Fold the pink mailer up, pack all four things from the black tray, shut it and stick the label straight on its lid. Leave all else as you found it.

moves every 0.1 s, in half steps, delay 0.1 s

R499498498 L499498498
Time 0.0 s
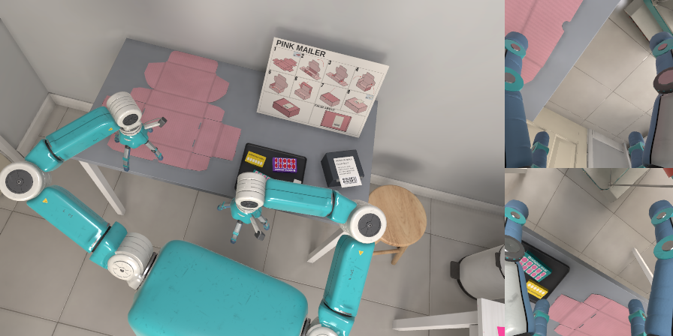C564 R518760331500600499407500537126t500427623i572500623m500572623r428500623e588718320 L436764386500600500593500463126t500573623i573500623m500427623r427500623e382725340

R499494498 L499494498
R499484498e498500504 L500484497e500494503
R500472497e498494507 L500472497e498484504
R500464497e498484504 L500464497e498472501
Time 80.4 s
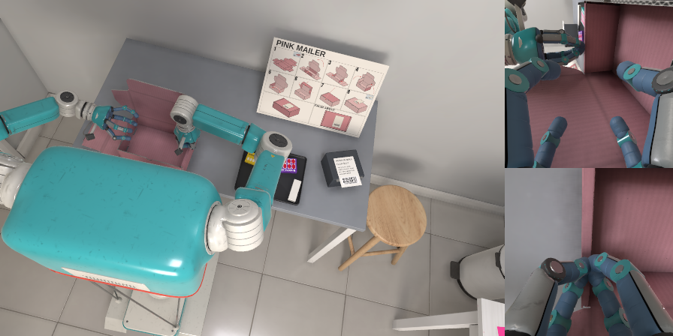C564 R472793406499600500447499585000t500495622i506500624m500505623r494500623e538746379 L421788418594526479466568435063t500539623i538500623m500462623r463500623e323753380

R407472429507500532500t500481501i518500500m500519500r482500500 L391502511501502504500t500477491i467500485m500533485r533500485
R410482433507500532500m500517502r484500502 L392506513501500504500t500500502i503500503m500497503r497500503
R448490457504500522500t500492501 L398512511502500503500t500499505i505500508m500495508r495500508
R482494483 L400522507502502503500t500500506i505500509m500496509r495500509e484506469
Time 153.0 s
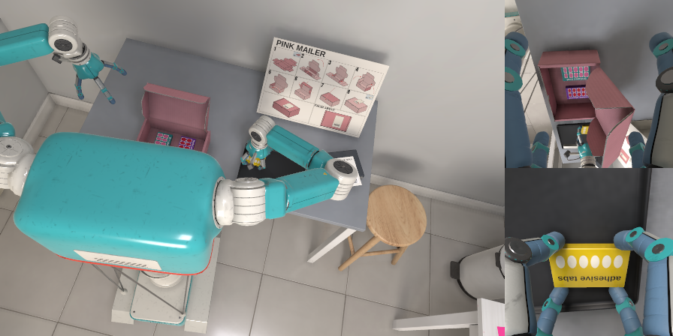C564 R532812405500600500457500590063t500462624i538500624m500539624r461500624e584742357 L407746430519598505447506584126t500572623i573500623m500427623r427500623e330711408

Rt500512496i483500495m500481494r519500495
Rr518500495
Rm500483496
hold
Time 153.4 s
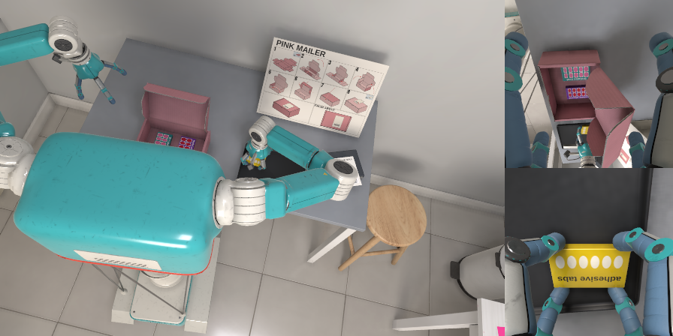C564 R532812405500600500457500590061t500463623i537500623m500537623r463500623e584742357 L407746430519598505447506584126t500572623i573500623m500427623r427500623e330711408

Rr516500496
R500492500
R500468500
R497436500
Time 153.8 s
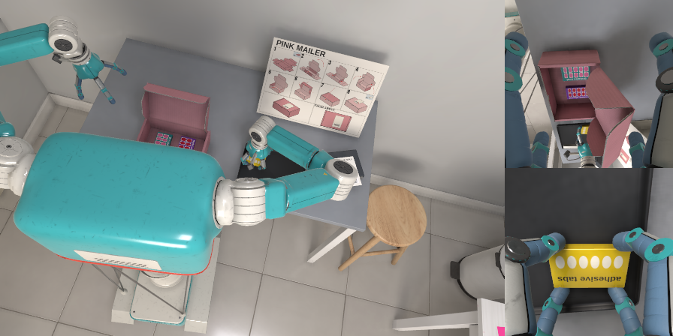C564 R532811405500600499457500590061t500463623i537500623m500537623r463500623e584740357 L407746430519598505447506584126t500572623i573500623m500427623r427500623e330711408

R484406495
R471392492500498500500
R460414487500480500500
R456446485500458500500
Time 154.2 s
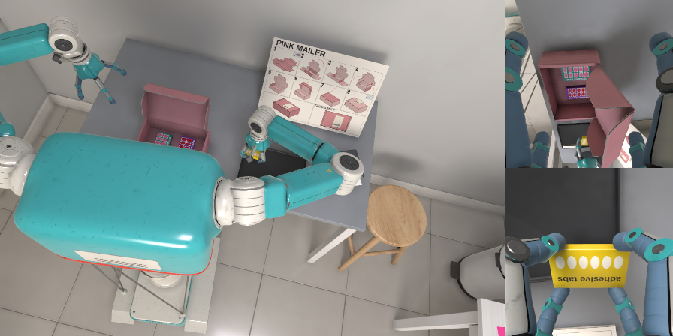C564 R528792404500600500455500589060t500463623i537500623m500537623r463500623e585732361 L407746430519598505447506584126t500572623i573500623m500427623r427500623e330711408

R452472483500440500500
R450488483500430500500
R448494484500426500500
R448494484500426500500
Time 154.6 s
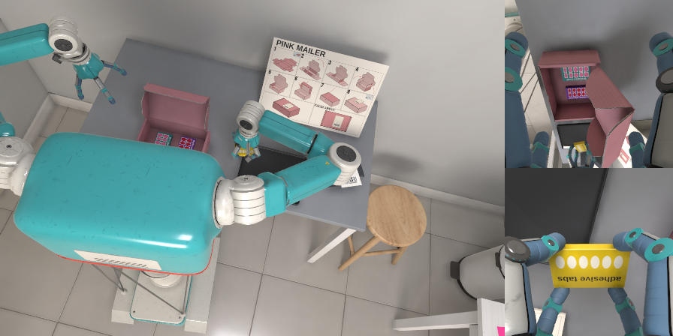C564 R519787401500600500424500564060t500463623i537500623m500537623r463500623e583732366 L407746430519598505447506584126t500572623i573500623m500427623r427500623e330711408

R448494484500426500500
R450494483499426498500
R450494483499426498500
R448494484500428500500
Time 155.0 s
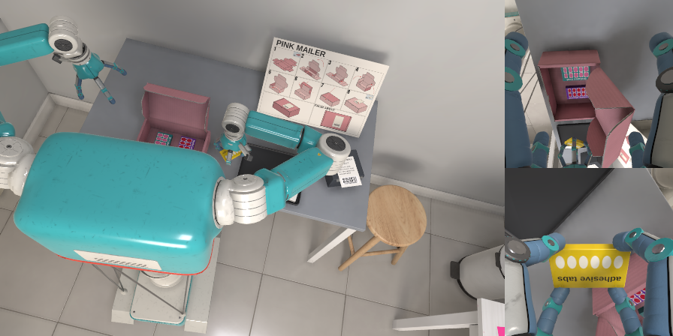C564 R508786397500600500401500513060t500463623i537500623m500537623r463500623e576734375 L407746430519598505447506584126t500572623i573500623m500427623r427500623e330711408

R448494484500426500500
R446494485500430500500
R429496495500448500500
R409500508500468500500
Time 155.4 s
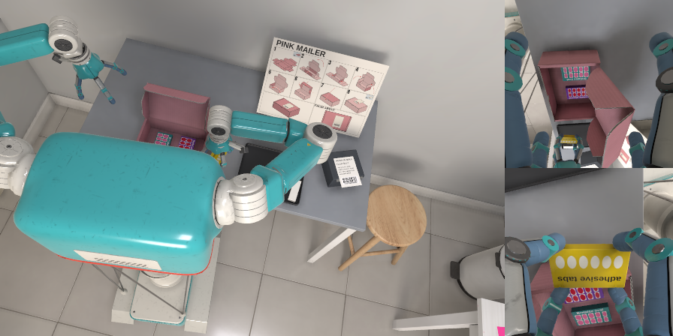C564 R496785394500600500409500459060t500463623i537500623m500537623r463500623e568735384 L407746430519598505447506584126t500572623i573500623m500427623r427500623e330711408

R392502519500484500500
R388502527
R415504546
R448510564
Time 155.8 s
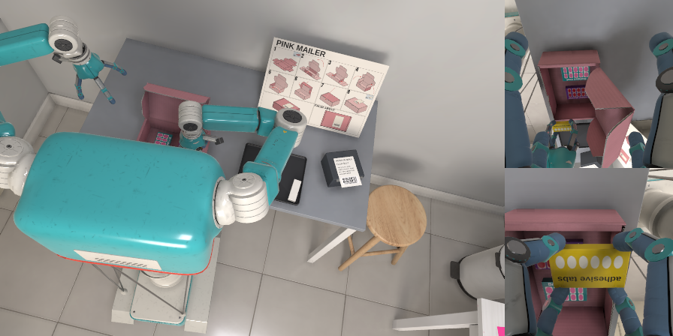C564 R472786399500600500416500445060t500463623i537500623m500537623r463500623e542739398 L407746430519598505447506584126t500572623i573500623m500427623r427500623e330711408

R477530560
R492548543
R498560521
R502562506
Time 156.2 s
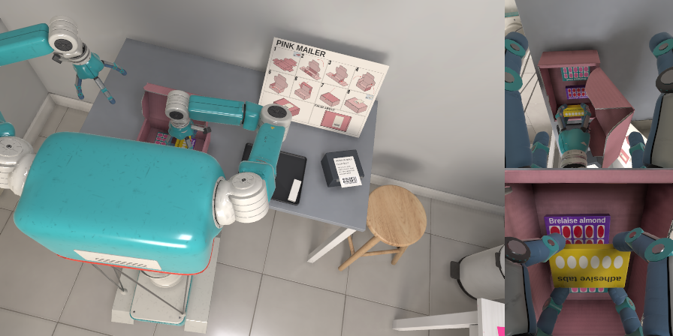C564 R467793410500600499416500446060t500463623i537500623m500537623r463500623e538740399 L407746430519598505447506584126t500572623i573500623m500427623r427500623e330711408

R502556499
R500546497
R500534497
R499524498
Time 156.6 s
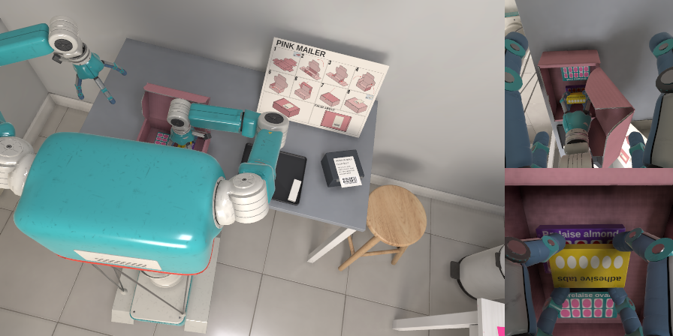C564 R467806411500600499416500446060t500463623i537500623m500537623r463500623e538746397 L407746430519598505447506584126t500572623i573500623m500427623r427500623e330711408

R500512500
hold
hold
R502496499502500499500t500508498i488500497m499487497r512500497
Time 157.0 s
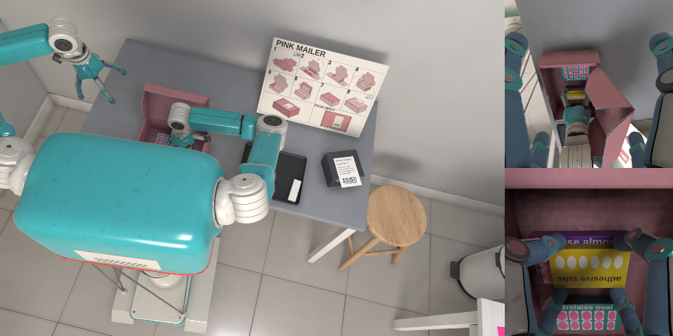C564 R467809411500600500416499446061t500463623i537500623m500537623r463500623e537748396 L407746430519598505447506584126t500572623i573500623m500427623r427500623e330711408

Rt500503499i496500499m500496499r504500499
Rt500499500i501500500m500501500r499500500
Rt500498500i502500500m500502500r498500500
Rt500497500i503500500m500503500r497500500
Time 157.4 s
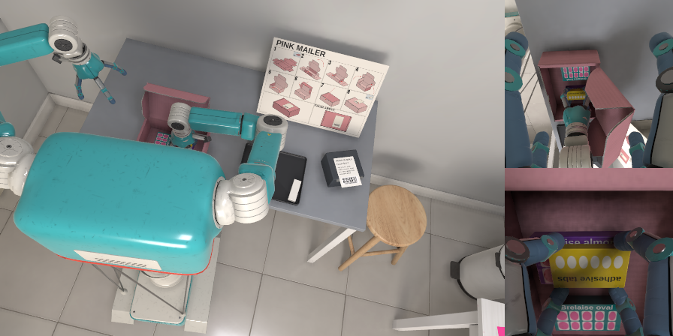C564 R467809411500600500416500446063t500462623i538500623m500539623r461500623e537748396 L407746430519598505447506584126t500572623i573500623m500427623r427500623e330711408

Rt500496500i504500500m500504500r496500500
Rt500493500i507500500m500506500r494500500
Rt500495500i505500500
Ri503500500m500503500r497500500
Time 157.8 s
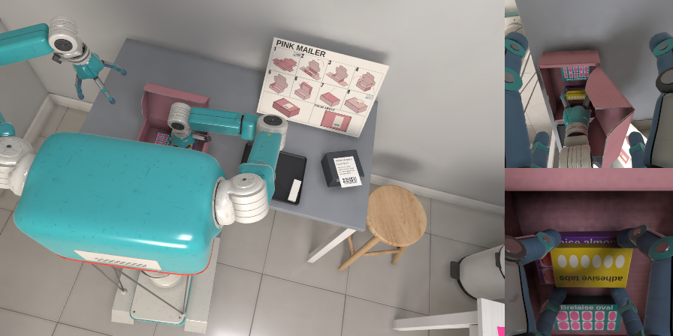C564 R467809411500600500416500446072t500457623i543500623m500543623r457500623e537748396 L407746430519598505447506584126t500572623i573500623m500427623r427500623e330711408

Rr499500500
hold
hold
R499496498
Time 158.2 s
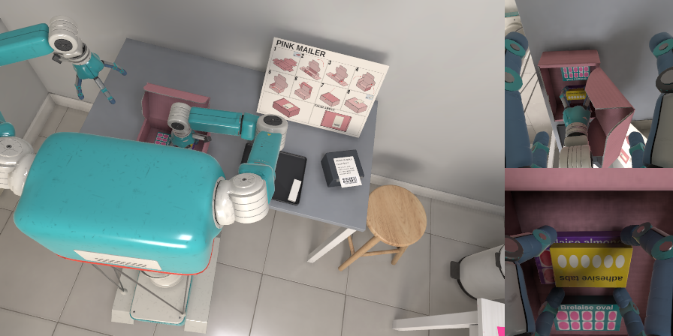C564 R467809411500600500416500446078t500454623i545500623m500545623r454500623e537748396 L407746430519598505447506584126t500572623i573500623m500427623r427500623e330711408

hold
R499490498
R499462498
R500430497
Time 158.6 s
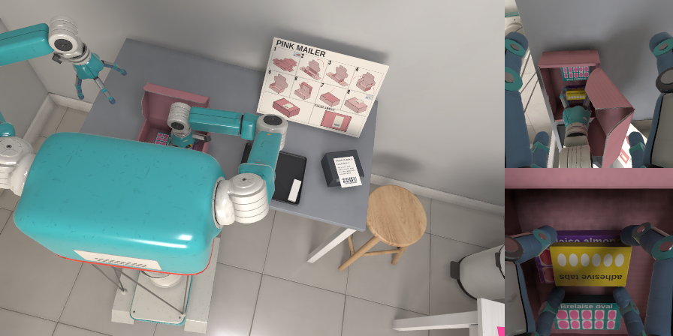C564 R467807411500600500416500446078t500454623i545500623m500545623r454500623e537746397 L407746430519598505447506584126t500572623i573500623m500427623r427500623e330711408

R498406487
R497398472
R514428445
R538466424498500501500
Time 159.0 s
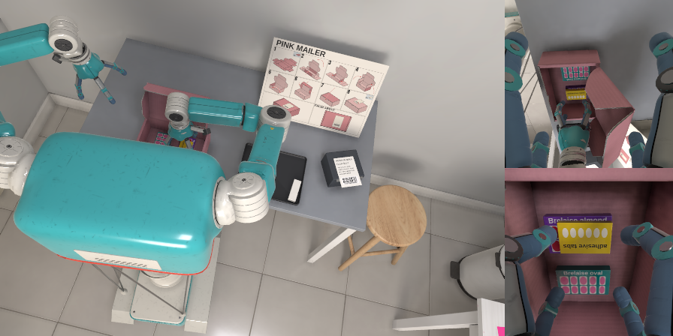C564 R467790408500600501416500446078t500454623i545500623m500545623r454500623e538739400 L407746430519598505447506584126t500572623i573500623m500427623r427500623e330711408

R569488436
R591492462
R602494473
R598494477
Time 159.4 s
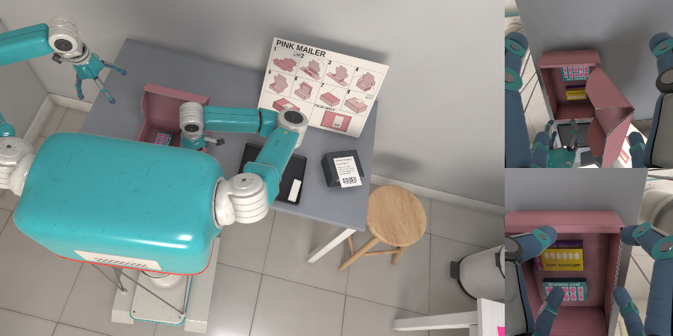C564 R481786396499600501416500446078t500454623i545500623m500545623r454500623e553738394 L407746430519598505447506584126t500572623i573500623m500427623r427500623e330711408

R559496486
R518498494
hold
hold
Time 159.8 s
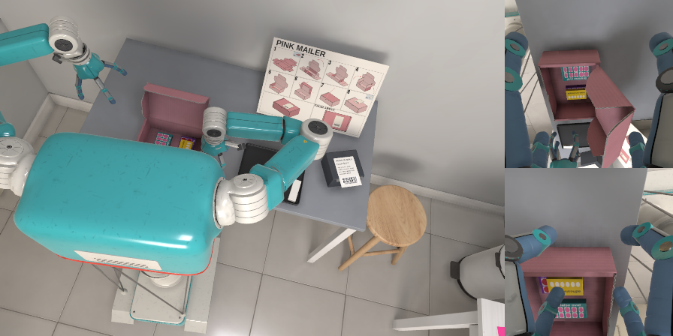C564 R494785393499600500416500445078t500454623i545500623m500545623r454500623e566735385 L407746430519598505447506584126t500572623i573500623m500427623r427500623e330711408

hold
Rt500496501i507500501m500504501r493500501
Rt500487502i522500500m500513502r478500500
Rt500480501i540500492m500522501r460500492
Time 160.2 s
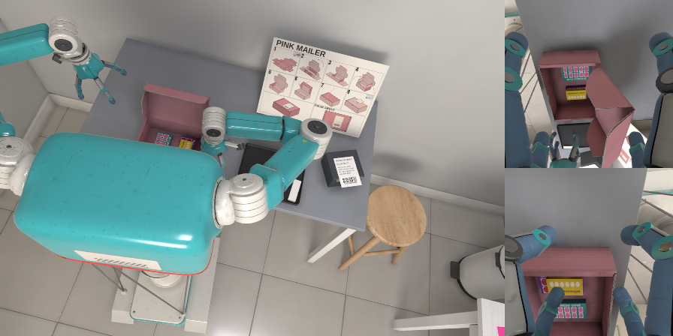C564 R494785393500600500416500445079t500453623i547500623m500546623r453500623e566735386 L407746430519598505447506584126t500572623i573500623m500427623r427500623e330711408

Rt500481500i536500490m500523499r464500490
Rt500484498i527500488r473500488
Ri516500490r484500490
Ri510500493r490500493
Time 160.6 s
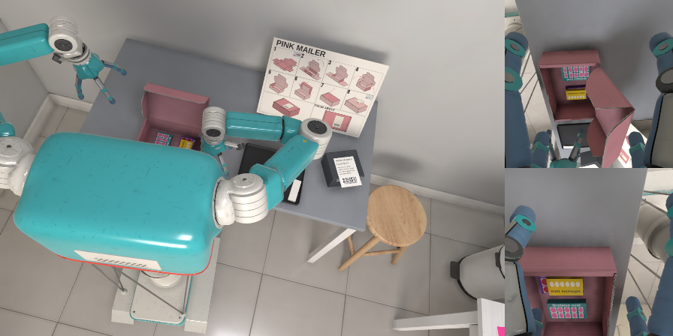C564 R494785393500600500416500445126t500429624i588500614m500571624r411500614e566735386 L407746430519598505447506584126t500572623i573500623m500427623r427500623e330711408

Rt500499500
R508498501500502500500t500505500m500496500
R546498518500512500500t500513500m500489500
R586500538500524500500m500489500
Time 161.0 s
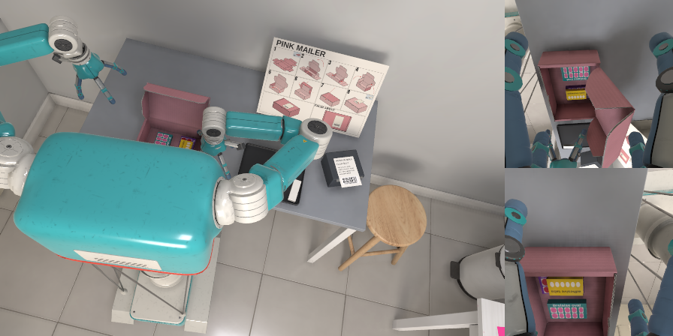C564 R494785393500600500416500446126t500428623i596500609m500571624r404500609e566735385 L407746430519598505447506584126t500572623i573500623m500427623r427500623e330711408

R606500545500528500500t500510499m500490499
R608500544500530500500t500507500m500490499
R606500545502530499500t500506500m500490499
R607500543502528499500t500505500m500488500
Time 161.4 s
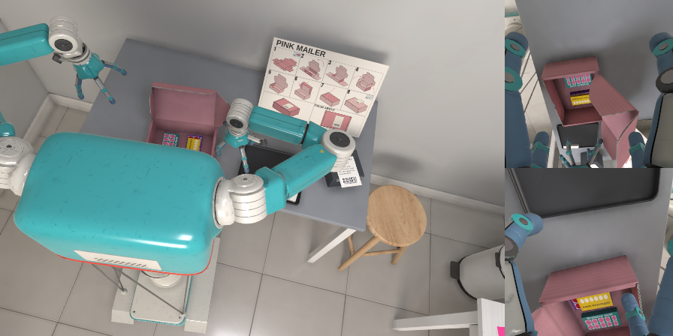C564 R518786404500600500406500466099t500443623i596500609m500556623r404500608e583726368 L407746430519598505447506584126t500572623i573500623m500427623r427500623e330711408

R604500532500528500500t500506500m500488500
R599500516500530500500t500507500m500487500
R587500473500532500500t500508500m500488500
R575502429500532500500t500508500m500488500
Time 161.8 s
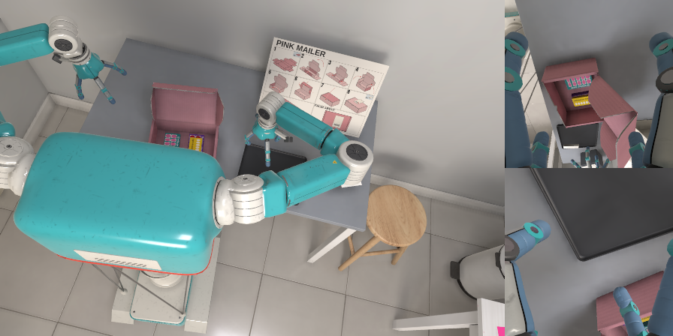C564 R538786410500600500401500485081t500449623i596500609m500544623r404500608e588721359 L407746430519598505447506584126t500572623i573500623m500427623r427500623e330711408

R568500407502532499500t500508500m500488500
R568500404502534499500t500508500m500488500
R569502406500534500500t500512500m500493500
R567508410500530500500t500512500m500495500
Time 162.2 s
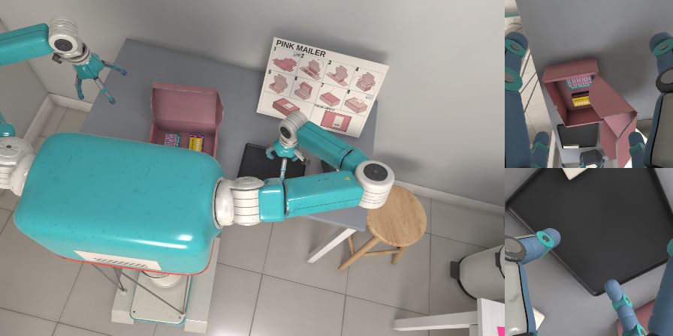C564 R554787392500600500400500510058t500459623i596500609m500530623r404500608e594708338 L407746430519598505447506584126t500572623i573500623m500427623r427500623e330711408

R559534421500520500500t500512500m500496500
R546558438500510500500t500501499m500496499
R526544465t500504498i499500501m500490497r501500501
R508514487t500501500i500500499m500499500r501500500
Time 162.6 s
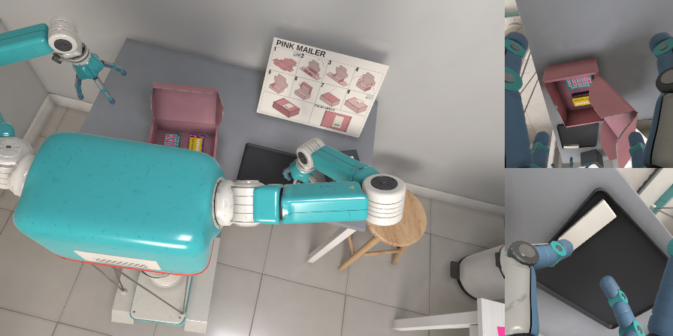C564 R566795376500600500403500526039t500472623i596500609m500524623r404500608e593696326 L407746430519598505447506584126t500572623i573500623m500427623r427500623e330711408

Rt500507499i499500500m500495498r501500501
Rt500509498i497500502m500491497r503500502
Rt500501501i502500498m500503501r498500498
Rt500501500i503500497m500499500r498500498
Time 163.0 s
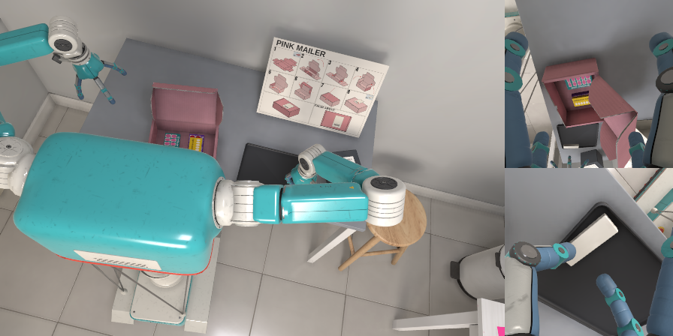C564 R567797374500600500403500526028t500477622i592500612m500518621r406500611e593696325 L407746430519598505447506584126t500572623i573500623m500427623r427500623e330711408

Rt500498502i504500497m500508503
hold
R500498500r499500499
Ri503500497
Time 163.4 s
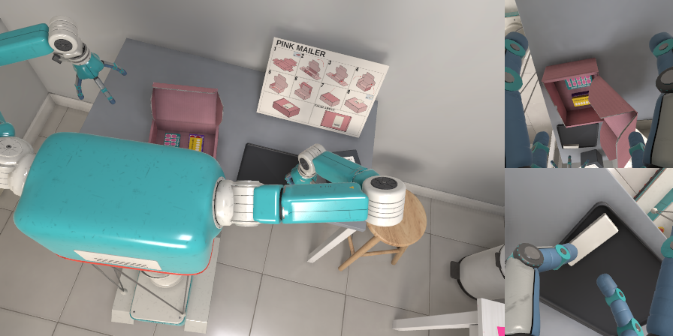C564 R567797374500600500403500526033t500476623i593500611m500522623r404500609e593696325 L407746430519598505447506584126t500572623i573500623m500427623r427500623e330711408

hold
Ri503500497
Ri502500498
Ri502500498
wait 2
R495532484500510500500i502500498
R490564470500518500500
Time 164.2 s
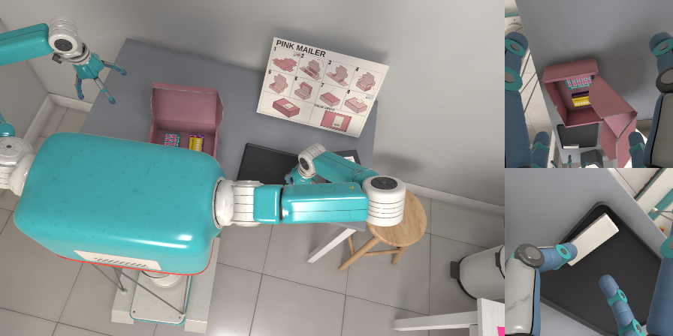C564 R567797374500600500403500526034t500476623i592500612m500524623r404500608e593696325 L407746430519598505447506584126t500572623i573500623m500427623r427500623e330711408

R492564476500514500500i502500498
R496544491i502500498
R496522498500504500500
R494508502500506500500
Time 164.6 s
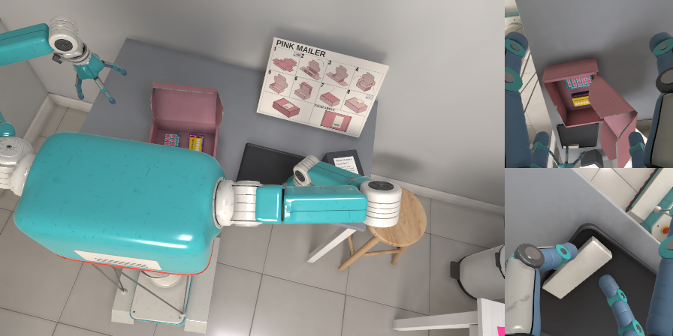C564 R566809370500600500406500535034t500476623i591500613m500524623r404500608e594705327 L407746430519598505447506584126t500572623i573500623m500427623r427500623e330711408

R494502502500506500500
R494502502500506500500i504500497
R494504502500508500500
R493506500500508500500t500505500i506500495m500495500
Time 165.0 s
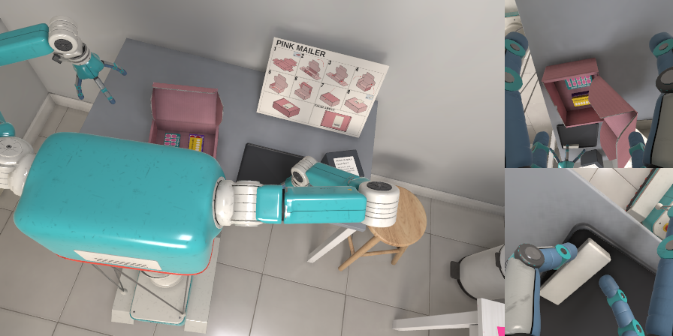C564 R565811371500600500408500539034t500476623i590500614m500524623r404500608e595707328 L407746430519598505447506584126t500572623i573500623m500427623r427500623e330711408

hold
Rt500505500m500494500
Rt500505500m500494500
Rt500503499m500496499
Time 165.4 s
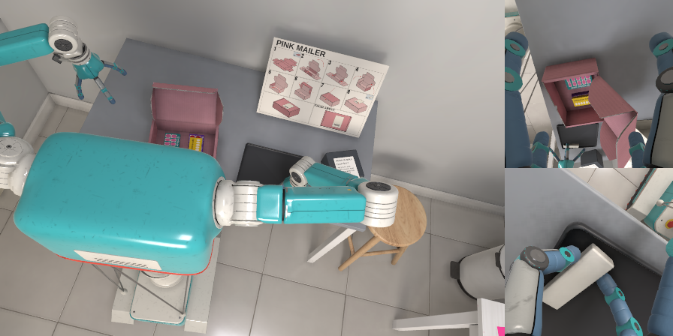C564 R564812371500600500409500542026t500481624i596500609m500520624r404500608e595709328 L407746430519598505447506584126t500572623i573500623m500427623r427500623e330711408

Rt500507496i499500501m500490495r503500502
Rt500511494i496500504m500484491r505500504
Rt500512494i493500506m500483491r505500504
Rr505500504
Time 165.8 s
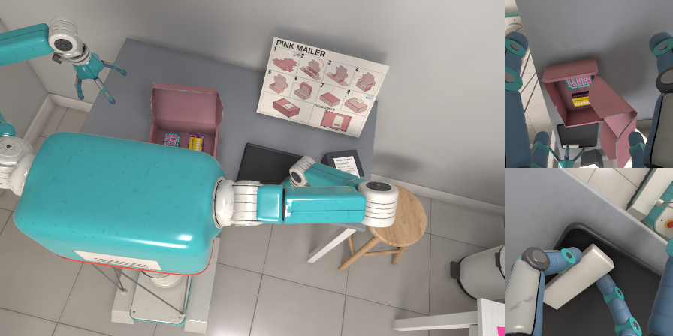C564 R564812371500600500409500542023t500482623i594500611m500518623r407500611e595709328 L407746430519598505447506584126t500572623i573500623m500427623r427500623e330711408

Ri494500504r505500504
Ri495500504r505500504
Ri496500503r506500504
Ri495500503r506500504
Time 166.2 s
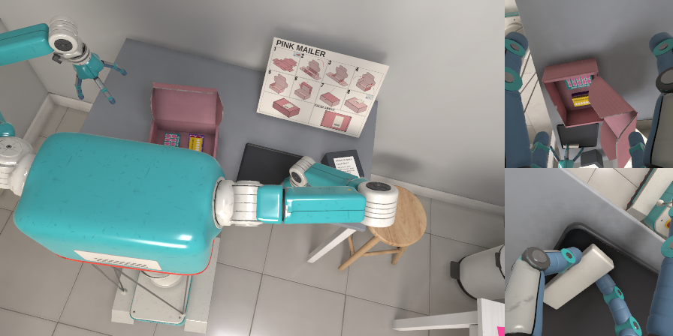C564 R564812371500600500409500542023t500482623i587500616m500518623r412500615e595709328 L407746430519598505447506584126t500572623i573500623m500427623r427500623e330711408

R500492500i497500502r506500503
R500470500r506500503
R498440501i498500501r506500503
R492412509
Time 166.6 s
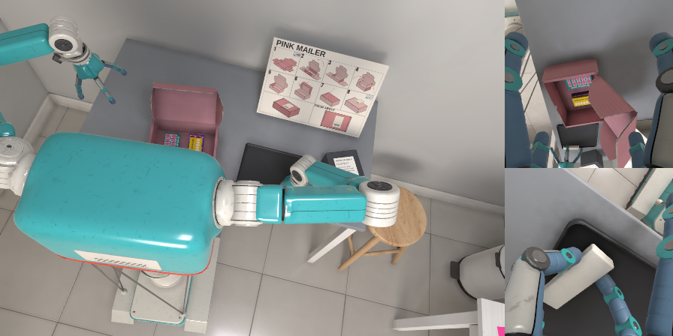C564 R564808371500600500409500542023t500482623i584500618m500518623r420500619e595707327 L407746430519598505447506584126t500572623i573500623m500427623r427500623e330711408

R481398522501498502500i499500501r504500502
R470412537501484502500i498500501r503500502
R460438550500466500500
R448468564500448500500i501500500
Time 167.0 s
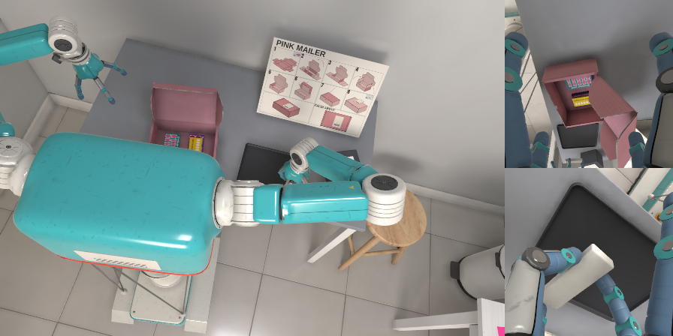C564 R559789377500600501406500534023t500482623i581500620m500518623r424500621e593695326 L407746430519598505447506584126t500572623i573500623m500427623r427500623e330711408

R441488571500434500500i499500500e508574571
R438494574499430498500e502578583
R435494571499430498500e491570589
R420494550500430500500i498500501
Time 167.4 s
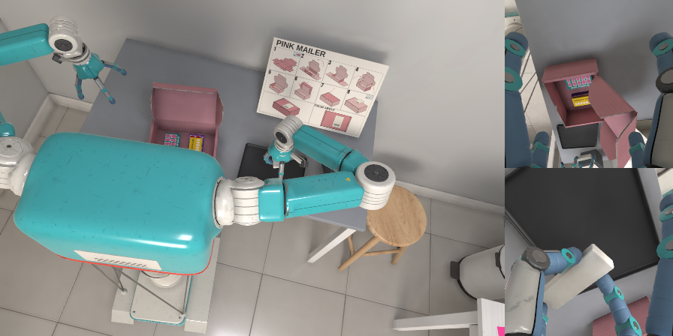C564 R546786392500600500401500486023t500482623i580500620m500518623r424500622e594709340 L407746430519598505447506584126t500572623i573500623m500427623r427500623e330711408

R405496526500428500500i497500501
R394496509502428499500
R388494504502430499500
R386494498500430500500i498500501
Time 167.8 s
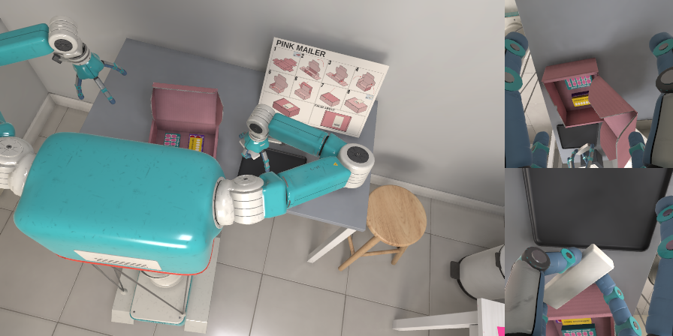C564 R522786398500600500427500431023t500482623i576500621m500518623r424500622e585725364 L407746430519598505447506584126t500572623i573500623m500427623r427500623e330711408

R384496499500434500500
R384498502500458500500
R382500503500484500500
R381500504
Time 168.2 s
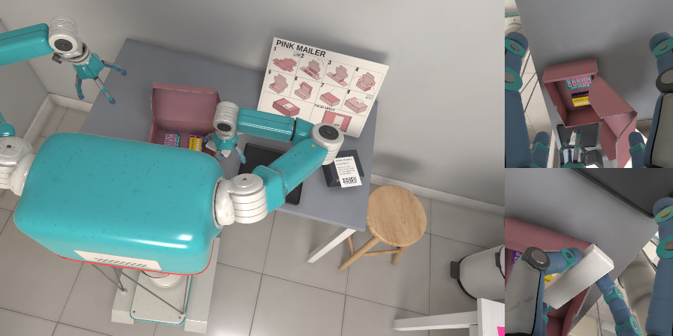C564 R500785398500600500453500412023t500482623i575500622m500518623r424500622e573732380 L407746430519598505447506584126t500572623i573500623m500427623r427500623e330711408

R383500507
R394502519501500502500
R411504531
R426504548
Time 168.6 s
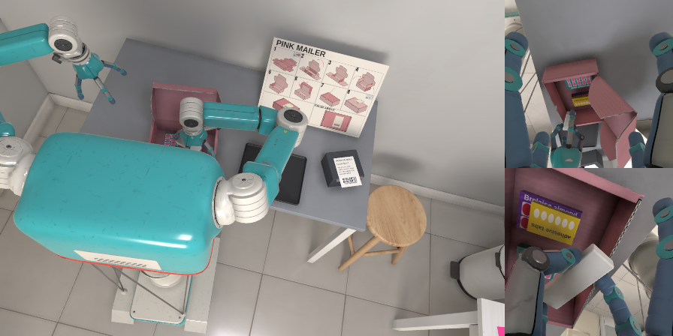C564 R473786402500600500454500411023t500482623i575500622m500518623r424500622e545738398 L407746430519598505447506584126t500572623i573500623m500427623r427500623e330711408

R440508557
R462526549
R482548533
R495572516
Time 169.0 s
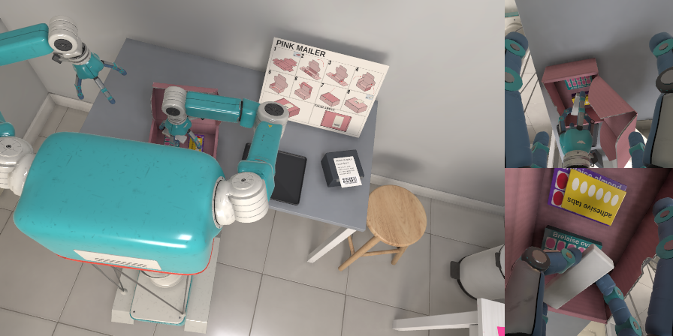C564 R464791412500600500454500411023t500482623i575500622m500518623r424500622e536738401 L407746430519598505447506584126t500572623i573500623m500427623r427500623e330711408

R499582506
R500566500
R500542497
R500518497
